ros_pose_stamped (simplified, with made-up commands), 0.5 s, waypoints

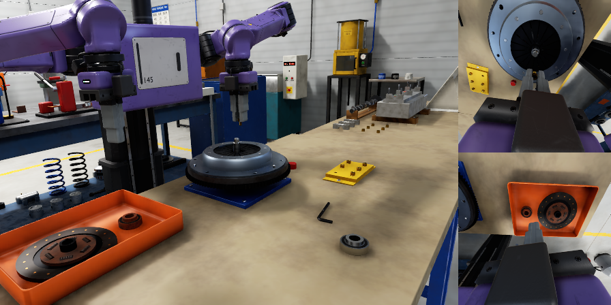R 409 -344 222, 0 0 -100, 27 -96 0, 0. L 398 43 196, 1 0 -100, -99 -16 -1, 12. Base. Camera 997 -664 361, -65 71 -28, 75 66 -5
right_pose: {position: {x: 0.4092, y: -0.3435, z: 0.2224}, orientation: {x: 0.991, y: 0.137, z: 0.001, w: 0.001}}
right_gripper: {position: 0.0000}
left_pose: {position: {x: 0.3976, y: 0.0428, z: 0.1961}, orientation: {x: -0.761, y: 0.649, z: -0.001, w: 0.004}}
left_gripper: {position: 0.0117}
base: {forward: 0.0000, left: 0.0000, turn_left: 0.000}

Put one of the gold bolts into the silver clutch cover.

right_pose: {position: {x: 0.4093, y: -0.3437, z: 0.2221}, orientation: {x: 0.991, y: 0.137, z: 0.001, w: 0.001}}
right_gripper: {position: 0.0003}
left_pose: {position: {x: 0.3074, y: -0.0455, z: 0.1461}, orientation: {x: -0.474, y: 0.880, z: 0.000, w: 0.000}}
left_gripper: {position: 0.0000}
base: {forward: -0.0001, left: 0.0000, turn_left: 0.000}
